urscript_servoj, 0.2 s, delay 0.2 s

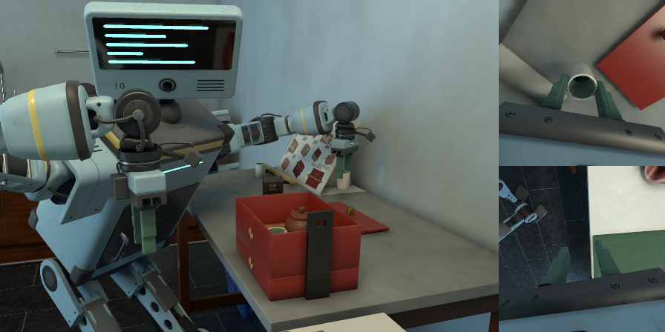R joints -3 114 58 119 115 -96 -13, 411 -336 191, 1 0 -100, 88 -48 1, 41. L joints 138 101 -89 98 90 -106 -7, 343 631 103, 0 0 -100, -6 -100 0, 43. Torso joints 302. Base. Camera 955 -837 479, -55 81 -22, 83 56 1
servoj([-0.0482, 1.9834, 1.0125, 2.0829, 2.0120, -1.6743, -0.2242]) # right
rq_move(161) # right
servoj([2.4132, 1.7585, -1.5480, 1.7021, 1.5622, -1.8465, -0.1214]) # left
rq_move(155) # left
set_torso([0.302])
set_base([0.000, 0.000, 0.0000])

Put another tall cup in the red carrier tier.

servoj([2.4085, 1.6518, -1.4672, 1.8435, 1.6499, -1.9130, 0.1616]) # left
rq_move(161) # left
